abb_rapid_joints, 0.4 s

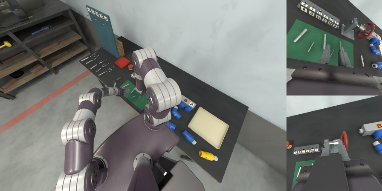R joints 18 2 73 102 62 -50 -2, 302 -430 1007, 15 -77 -62, -98 -18 -2, 28. L joints -31 76 20 50 84 47 70, 463 -240 899, -9 -79 -61, -93 -16 34, 28. Torso joints 827. Camera -7 -44 1685, 37 -31 -88, -64 -77 0
T_ROB_R: MoveAbsJ [18.5,2.3,73.0,101.7,62.4,-50.1,-2.0], vmax, fine, tool0;
T_ROB_R: g_MoveTo 28.0;
T_ROB_L: MoveAbsJ [-30.8,75.8,20.0,49.6,84.3,46.7,70.3], vmax, fine, tool0;
T_ROB_L: g_MoveTo 27.9;
Set_torso [826.9];

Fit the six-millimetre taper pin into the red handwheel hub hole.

Stop;
